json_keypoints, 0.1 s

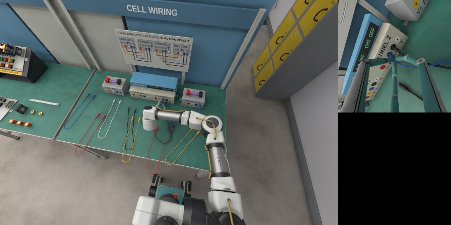R 692 184 49, 84 -5 -55, -55 3 -84, 4, tips 0 -7 198, 8 4 199, -8 4 198. Base. Camera 124 12 987, 47 10 -88, 20 -98 0
{"arm": {"points": [591.5, 189.0, 115.0, 698.2, 183.2, 59.1, 685.2, 184.0, 39.3], "thumb": [0.0, -6.6, 197.6], "index": [8.3, 3.7, 198.8], "middle": [-7.9, 4.4, 198.5]}, "base": [0.0, 0.0, 0.000]}

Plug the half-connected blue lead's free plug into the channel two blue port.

{"arm": {"points": [602.1, 182.9, 116.8, 712.7, 182.3, 66.7, 692.7, 182.6, 36.0], "thumb": [0.0, 8.3, 191.2], "index": [-16.1, -9.3, 186.8], "middle": [15.7, -9.6, 187.0]}, "base": [0.0, -0.1, 0.000]}
